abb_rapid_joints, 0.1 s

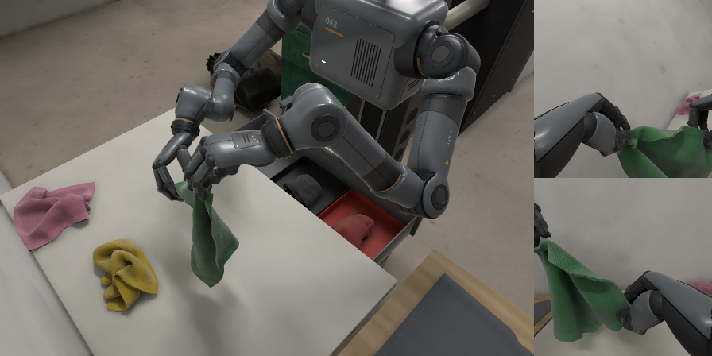R joints 26 34 -33 112 26 -48 79, 634 -28 307, 20 74 -64, 98 -16 11, 0, tips 17 44 121, 24 56 124, 6 56 124, -13 51 121. L joints 39 30 -13 116 36 -71 15, 652 102 464, 43 -25 -87, -76 42 -50, 0, tips 18 -45 121, 25 -61 125, 6 -58 125, -13 -53 121. Torso joints 637. Base. Camera 872 490 953, -46 -49 -74, -73 69 0
T_ROB_R: MoveAbsJ [26.1,34.1,-33.1,111.7,25.8,-48.4,78.8], vmax, fine, tool0;
T_ROB_R: g_MoveTo 0.0;
T_ROB_R: Set_thumb [16.6,43.5,121.3];
T_ROB_R: Set_index [24.3,55.5,124.5];
T_ROB_R: Set_middle [5.6,56.2,123.8];
T_ROB_R: Set_ring [-12.9,50.5,121.0];
T_ROB_L: MoveAbsJ [38.9,29.5,-13.2,115.5,36.1,-71.5,15.0], vmax, fine, tool0;
T_ROB_L: g_MoveTo 0.0;
T_ROB_L: Set_thumb [18.3,-45.2,120.7];
T_ROB_L: Set_index [24.7,-60.8,125.4];
T_ROB_L: Set_middle [5.6,-57.7,124.7];
T_ROB_L: Set_ring [-13.1,-53.2,120.9];
Set_torso [637.1];
Set_base [0.0,0.0,0.0];

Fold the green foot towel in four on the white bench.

T_ROB_R: MoveAbsJ [28.9,38.4,-33.0,112.6,29.5,-51.4,75.0], vmax, fine, tool0;
T_ROB_R: Set_thumb [20.9,67.6,109.0];
T_ROB_R: Set_index [23.3,38.1,116.4];
T_ROB_R: Set_middle [5.6,48.7,120.5];
T_ROB_R: Set_ring [-13.0,50.5,121.1];
T_ROB_L: MoveAbsJ [39.5,29.2,-14.2,114.7,35.2,-72.1,15.8], vmax, fine, tool0;
T_ROB_L: Set_thumb [20.6,-67.6,108.8];
T_ROB_L: Set_index [22.7,-40.6,117.2];
T_ROB_L: Set_middle [5.6,-48.9,120.4];
T_ROB_L: Set_ring [-13.2,-53.1,120.9];
